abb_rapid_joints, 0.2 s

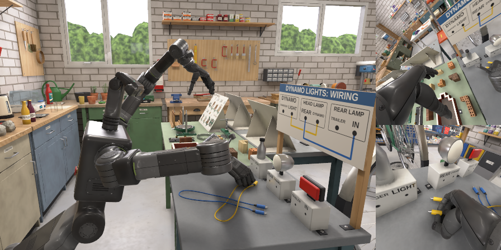R joints 117 33 -106 105 -122 95 -33, 606 -180 -4, 38 15 -91, 37 -93 1, 2, tips 18 34 106, 19 59 108, 6 43 74, -10 40 66, -21 39 60. L joints 153 18 -87 71 100 -101 54, 500 65 367, 0 0 -100, -100 0 0, 96, tips 15 12 123, 21 -106 124, 4 -106 125, -13 -107 122, -28 -104 102. Torso joints 142. Base. Camera 52 -1004 468, 33 92 -22, 94 -34 0
T_ROB_R: MoveAbsJ [117.1,33.3,-105.6,104.6,-121.6,95.0,-32.6], vmax, fine, tool0;
T_ROB_R: g_MoveTo 2.1;
T_ROB_R: Set_thumb [18.0,33.9,106.1];
T_ROB_R: Set_index [18.8,58.6,108.1];
T_ROB_R: Set_middle [6.1,43.2,74.0];
T_ROB_R: Set_ring [-10.0,40.1,66.4];
T_ROB_R: Set_little [-21.3,39.1,59.8];
T_ROB_L: MoveAbsJ [153.3,18.5,-86.8,71.1,99.5,-101.0,54.0], vmax, fine, tool0;
T_ROB_L: g_MoveTo 96.0;
T_ROB_L: Set_thumb [15.0,12.0,123.1];
T_ROB_L: Set_index [21.1,-105.6,124.2];
T_ROB_L: Set_middle [4.0,-106.2,125.3];
T_ROB_L: Set_ring [-12.5,-106.9,121.5];
T_ROB_L: Set_little [-28.1,-104.4,102.2];
Set_torso [141.6];
Set_base [0.0,0.0,0.0];

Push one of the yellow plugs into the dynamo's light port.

T_ROB_R: MoveAbsJ [117.0,33.3,-105.8,104.5,-121.7,94.9,-32.6], vmax, fine, tool0;
T_ROB_R: g_MoveTo 0.0;
T_ROB_R: Set_thumb [18.0,36.9,104.1];
T_ROB_R: Set_index [18.8,54.6,105.1];
T_ROB_R: Set_middle [6.1,43.2,72.0];
T_ROB_R: Set_ring [-10.0,40.1,63.4];
T_ROB_R: Set_little [-21.3,39.1,57.8];
T_ROB_L: MoveAbsJ [153.3,18.4,-86.8,71.0,99.5,-101.0,53.9], vmax, fine, tool0;
Set_base [0.1,0.0,0.0];
